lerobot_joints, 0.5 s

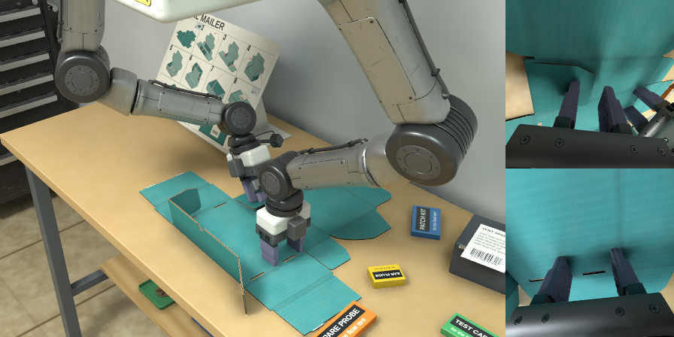R joints 27 25 -108 91 21 -61 7, 171 -97 15, 0 0 -100, 100 0 0, 54. L joints -14 9 -27 87 31 -60 15, 244 59 32, 0 -48 -88, 0 -88 48, 28. Torso joints 691. Base. Camera -448 -766 773, 53 66 -53, 77 -63 0
{"right_j1.pos": 27.2, "right_j2.pos": 24.9, "right_j3.pos": -108.5, "right_j4.pos": 90.9, "right_j5.pos": 21.2, "right_j6.pos": -61.0, "right_j7.pos": 7.1, "right_grip.pos": 58, "left_j1.pos": -13.5, "left_j2.pos": 9.0, "left_j3.pos": -26.9, "left_j4.pos": 86.8, "left_j5.pos": 31.1, "left_j6.pos": -60.1, "left_j7.pos": 15.0, "left_grip.pos": 30, "t1.pos": 691.3, "forward.pos": 0.0, "left.pos": 0.0, "turn_left.pos": 0.0}

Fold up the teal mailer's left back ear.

{"right_j1.pos": 26.8, "right_j2.pos": 24.1, "right_j3.pos": -108.8, "right_j4.pos": 88.5, "right_j5.pos": 21.1, "right_j6.pos": -59.2, "right_j7.pos": 6.2, "right_grip.pos": 58, "left_j1.pos": -14.9, "left_j2.pos": 8.5, "left_j3.pos": -30.0, "left_j4.pos": 99.5, "left_j5.pos": 7.9, "left_j6.pos": -78.0, "left_j7.pos": 29.5, "left_grip.pos": 51, "t1.pos": 689.9, "forward.pos": 0.0, "left.pos": 0.0, "turn_left.pos": 0.0}
